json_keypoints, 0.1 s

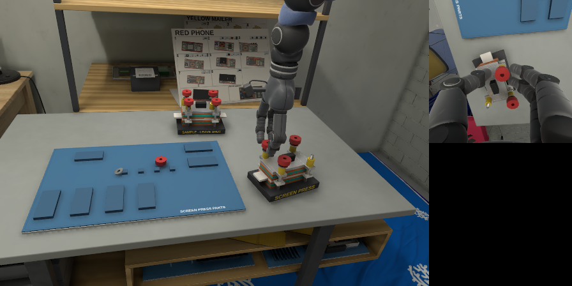R 610 -243 123, 0 0 -100, 84 -54 0, 35, tips 0 -30 177, 15 28 178, -15 28 178. Base. Camera 170 296 522, 66 -54 -52, -60 -80 7
{"arm": {"points": [609.0, -243.1, 243.1, 586.2, -228.1, 123.0, 632.8, -257.9, 123.2], "thumb": [0.0, -29.9, 177.0], "index": [15.2, 28.0, 178.4], "middle": [-15.2, 27.6, 177.9]}, "base": [0.0, 0.0, 0.000]}

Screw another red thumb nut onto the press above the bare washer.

{"arm": {"points": [609.1, -243.2, 243.7, 591.1, -231.0, 123.7, 628.1, -254.8, 123.8], "thumb": [0.0, -23.9, 176.0], "index": [15.2, 22.0, 177.4], "middle": [-15.2, 22.6, 177.9]}}
